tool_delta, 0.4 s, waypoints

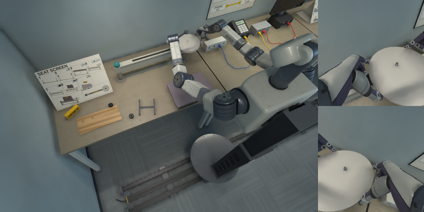R 318 1009 1181, -31 94 -12, -38 -1 92, 69, tips 19 -10 124, 19 106 124, 6 43 74, -10 40 66, -22 39 59. L 147 1010 1112, 38 91 17, 39 1 -92, 68, tips 16 11 122, 19 -102 125, 6 -44 74, -10 -41 66, -21 -39 60. Base. Camera 1962, 1 87 49, 100 -1 0

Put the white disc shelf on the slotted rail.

R505501449500501500497t499499499i496499500m500500500r500501500l500500500 L510502451500501501495t499501501i501508502m500500500r500500500l500500499 B500500500
